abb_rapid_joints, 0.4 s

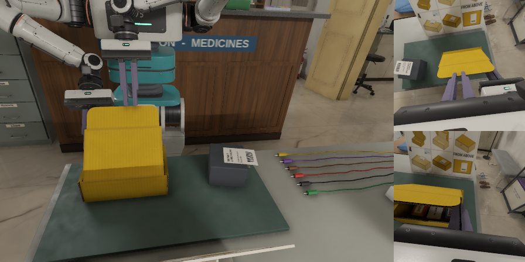R joints 104 29 -131 127 -153 69 121, 505 -119 924, 74 5 -67, 5 -100 -2, 2. L joints 117 11 -105 109 -93 77 102, 447 -1 1035, 42 3 -91, 7 -100 0, 14. Torso joints 392. Base. Camera 1079 102 1329, -84 12 -53, 11 99 5
T_ROB_R: MoveAbsJ [104.3,28.6,-131.4,126.7,-153.4,69.4,120.7], vmax, fine, tool0;
T_ROB_R: g_MoveTo 2.0;
T_ROB_L: MoveAbsJ [116.8,10.6,-105.4,109.1,-92.8,77.1,102.2], vmax, fine, tool0;
T_ROB_L: g_MoveTo 14.0;
Set_torso [392.0];
Set_base [0.0,0.0,0.0];

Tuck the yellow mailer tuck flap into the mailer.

T_ROB_R: MoveAbsJ [104.1,28.4,-131.3,126.6,-153.5,69.7,120.9], vmax, fine, tool0;
T_ROB_R: g_MoveTo 42.0;
T_ROB_L: MoveAbsJ [116.4,10.7,-105.6,109.0,-93.4,76.7,102.2], vmax, fine, tool0;
